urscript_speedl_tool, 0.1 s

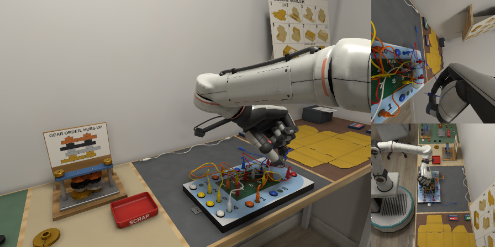R 267 299 552, 57 75 -33, 54 -4 84, 0, tips 25 52 155, 26 76 156, 9 64 89, -14 60 79, -31 60 73. Base. Camera 419, -1 31 95, 100 3 0

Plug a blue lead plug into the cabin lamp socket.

speedl(in_tool([0.073, -0.014, 0.083, 0.17, -0.54, 0.22]), a=5)
rq_move(255)
set_thumb([0.000, 0.000, 0.000])
set_index([0.000, 0.000, 0.000])
set_middle([0.000, 0.000, 0.000])
set_ring([0.000, 0.000, 0.000])
set_little([0.000, 0.000, 0.000])
set_base([0.000, 0.000, 0.00])
